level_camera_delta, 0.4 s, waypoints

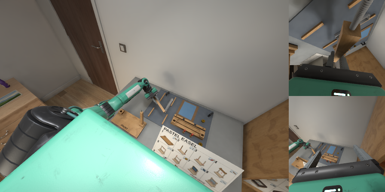R 508 257 57, 11 43 89, 99 -2 -12, 110. L 113 720 536, 60 70 -38, 80 -48 37, 18. Base. Head 32 50. Camera 865, 0 77 64, 100 0 0

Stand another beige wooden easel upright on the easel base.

R500500500500500500500 L443470512530536481482 B500500500
